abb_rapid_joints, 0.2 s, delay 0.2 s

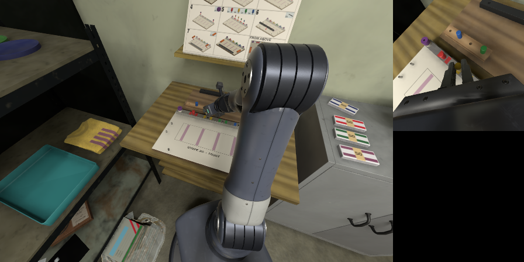R joints 21 26 103 65 30 89, 561 -85 86, 68 22 -70, 30 -95 -1, 15. Torso joints 379. Base. Camera 15 131 601, 63 -18 -76, -28 -96 0
MoveAbsJ [21.0,25.6,102.7,64.9,29.8,89.2], vmax, fine, tool0;
g_MoveTo 14.7;
Set_torso [378.6];
Set_base [0.0,0.0,0.0];

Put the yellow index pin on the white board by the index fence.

MoveAbsJ [21.8,25.3,104.2,65.5,29.4,87.9], vmax, fine, tool0;
g_MoveTo 0.0;
